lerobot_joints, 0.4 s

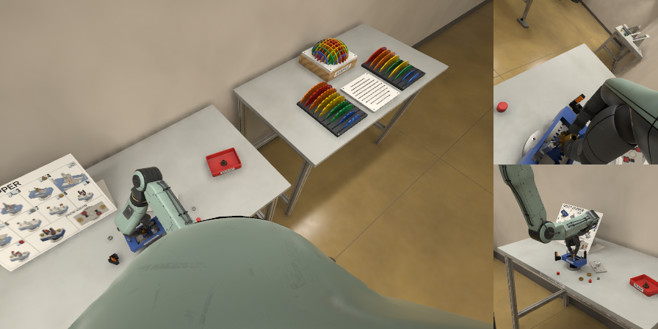R joints -31 14 80 37 -94 -96, 418 341 111, 7 5 -100, -61 79 0, 2, tips 20 41 149, 22 70 150, 8 54 76, -14 51 67. Torso joints 842. Base. Camera 98 -10 988, 53 -8 -85, -15 -99 0
{"j1.pos": -30.6, "j2.pos": 14.3, "j3.pos": 80.3, "j4.pos": 37.2, "j5.pos": -93.9, "j6.pos": -95.8, "grip.pos": 2, "thumb_x.pos": 19.7, "thumb_y.pos": 40.9, "thumb_z.pos": 148.5, "index_x.pos": 22.2, "index_y.pos": 70.2, "index_z.pos": 150.1, "middle_x.pos": 7.9, "middle_y.pos": 54.4, "middle_z.pos": 76.1, "ring_x.pos": -13.6, "ring_y.pos": 51.3, "ring_z.pos": 67.4, "t1.pos": 842.1, "forward.pos": 0.0, "left.pos": 0.0, "turn_left.pos": 0.0}

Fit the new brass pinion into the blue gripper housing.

{"j1.pos": -29.9, "j2.pos": 13.8, "j3.pos": 80.1, "j4.pos": 38.1, "j5.pos": -93.1, "j6.pos": -96.9, "grip.pos": 0, "thumb_x.pos": 21.7, "thumb_y.pos": 49.9, "thumb_z.pos": 146.5, "index_x.pos": 22.2, "index_y.pos": 61.2, "index_z.pos": 148.1, "middle_x.pos": 7.9, "middle_y.pos": 53.5, "middle_z.pos": 76.6, "ring_x.pos": -13.6, "ring_y.pos": 50.9, "ring_z.pos": 67.7, "t1.pos": 842.1, "forward.pos": 0.1, "left.pos": 0.0, "turn_left.pos": 0.0}
